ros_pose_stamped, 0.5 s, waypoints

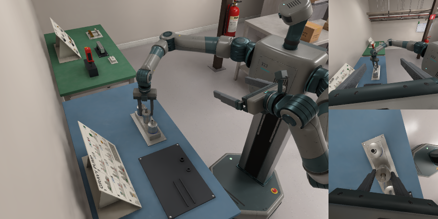R 553 -491 111, 0 0 -100, -71 70 0, 56. L 547 37 577, -24 -92 -31, -97 22 9, 128. Base. Camera 1185 405 1076, -50 -57 -65, -75 66 -1
right_pose: {position: {x: 0.5526, y: -0.4913, z: 0.1110}, orientation: {x: -0.388, y: 0.922, z: 0.000, w: 0.001}}
right_gripper: {position: 0.0555}
left_pose: {position: {x: 0.5468, y: 0.0370, z: 0.5768}, orientation: {x: 0.525, y: -0.616, z: 0.338, w: 0.480}}
left_gripper: {position: 0.1280}
base: {forward: 0.0000, left: 0.0000, turn_left: 0.000}

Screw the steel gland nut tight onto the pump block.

right_pose: {position: {x: 0.5528, y: -0.4918, z: 0.1117}, orientation: {x: -0.386, y: 0.923, z: 0.001, w: 0.000}}
right_gripper: {position: 0.0665}
left_pose: {position: {x: 0.5469, y: 0.0366, z: 0.5767}, orientation: {x: 0.525, y: -0.616, z: 0.339, w: 0.480}}
base: {forward: 0.0001, left: 0.0000, turn_left: 0.000}
